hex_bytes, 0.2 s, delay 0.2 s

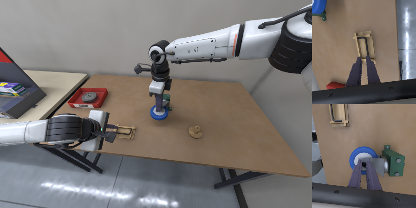R 17 391 358, 1 100 0, 29 0 96, 13. L -196 448 260, 7 87 49, -11 50 -86, 14. Base. Head 0 46. Camera 520, 0 72 69, 100 0 0

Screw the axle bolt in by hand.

80080180B7F68032BACA2800800800800800800E4E800800800800800
